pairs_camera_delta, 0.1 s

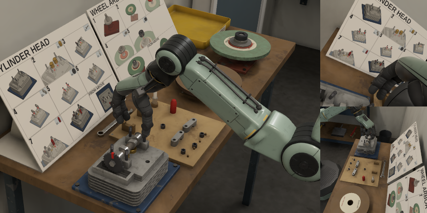R -64 40 1321, 0 83 55, -69 -40 61, 63, tips 19 15 149, 31 97 150, 9 98 150, -13 48 79. Camera 918, 5 -84 -55

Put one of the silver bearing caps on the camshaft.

position x=+19 y=-9 z=+20 rotation rx=-0.2 ry=+7.5 rz=+5.1 grip=+1 thumb thumb_x=+0 thumb_y=+0 thumb_z=+0 index index_x=+0 index_y=+0 index_z=+0 middle middle_x=+0 middle_y=+0 middle_z=+0 ring ring_x=+0 ring_y=+0 ring_z=+0
